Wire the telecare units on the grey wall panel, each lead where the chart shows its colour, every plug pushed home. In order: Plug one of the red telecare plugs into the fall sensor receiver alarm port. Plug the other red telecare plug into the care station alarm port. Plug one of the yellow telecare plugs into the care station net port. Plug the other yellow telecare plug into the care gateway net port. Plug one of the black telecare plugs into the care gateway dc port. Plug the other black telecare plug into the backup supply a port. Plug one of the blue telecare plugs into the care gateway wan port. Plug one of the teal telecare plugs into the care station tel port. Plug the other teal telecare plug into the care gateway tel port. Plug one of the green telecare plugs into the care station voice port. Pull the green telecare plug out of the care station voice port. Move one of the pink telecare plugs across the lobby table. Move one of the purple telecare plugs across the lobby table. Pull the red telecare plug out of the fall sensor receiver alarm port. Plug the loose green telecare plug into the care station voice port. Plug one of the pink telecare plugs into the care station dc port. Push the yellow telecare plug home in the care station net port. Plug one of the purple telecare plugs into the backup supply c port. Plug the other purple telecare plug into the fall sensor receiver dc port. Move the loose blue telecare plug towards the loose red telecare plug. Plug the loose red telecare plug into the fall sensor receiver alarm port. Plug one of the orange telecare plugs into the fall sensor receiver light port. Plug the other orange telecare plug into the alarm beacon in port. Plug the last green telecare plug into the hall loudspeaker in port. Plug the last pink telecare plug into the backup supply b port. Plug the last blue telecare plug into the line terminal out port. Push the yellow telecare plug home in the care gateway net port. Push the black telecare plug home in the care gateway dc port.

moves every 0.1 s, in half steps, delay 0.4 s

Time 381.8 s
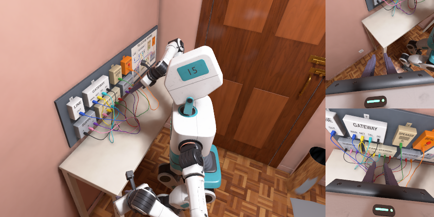C541 R466699522439574527539499592031e528654576 L471720367465581547580500560031e549718329

hold
hold
hold
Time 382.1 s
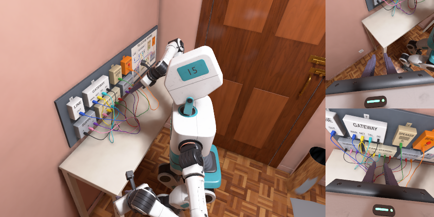C541 R466699522439574527539499592031e528654576 L471720367465581547580500560031e549718329

done
